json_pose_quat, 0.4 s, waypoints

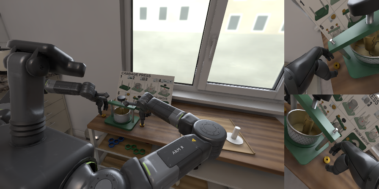R 591 -110 44, 0 0 -100, 94 34 0, 42, tips 15 19 124, 24 76 125, 6 76 126, -10 41 59, -22 41 54. L 573 171 55, 0 0 -100, -99 -16 0, 44, tips 15 -18 125, 24 -76 125, 6 -77 125, -10 -42 59, -22 -41 53. Base. Camera -25 -341 539, 84 33 -43, 38 -93 3
{"right": {"position": [0.591, -0.110, 0.044], "rotation": [0.001, -0.572, -0.820, 0.001], "gripper": 0.042, "thumb": [0.015, 0.019, 0.124], "index": [0.024, 0.076, 0.125], "middle": [0.006, 0.076, 0.126], "ring": [-0.010, 0.041, 0.059], "little": [-0.022, 0.041, 0.054]}, "left": {"position": [0.573, 0.171, 0.055], "rotation": [0.001, 0.760, -0.650, 0.000], "gripper": 0.044, "thumb": [0.015, -0.018, 0.125], "index": [0.024, -0.076, 0.125], "middle": [0.006, -0.077, 0.125], "ring": [-0.010, -0.042, 0.059], "little": [-0.022, -0.041, 0.053]}, "base": [0.000, 0.000, 0.000]}

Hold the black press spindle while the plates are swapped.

{"right": {"position": [0.575, -0.119, 0.095], "rotation": [-0.029, -0.519, -0.854, 0.003], "gripper": 0.048, "thumb": [0.015, 0.015, 0.124], "index": [0.024, 0.078, 0.125], "middle": [0.006, 0.079, 0.126], "ring": [-0.010, 0.041, 0.065], "little": [-0.022, 0.040, 0.058]}, "left": {"position": [0.548, 0.161, 0.119], "rotation": [-0.046, 0.670, -0.741, -0.002], "gripper": 0.062, "thumb": [0.015, -0.008, 0.125], "index": [0.024, -0.085, 0.125], "middle": [0.007, -0.085, 0.125], "ring": [-0.010, -0.041, 0.064], "little": [-0.021, -0.040, 0.058]}}
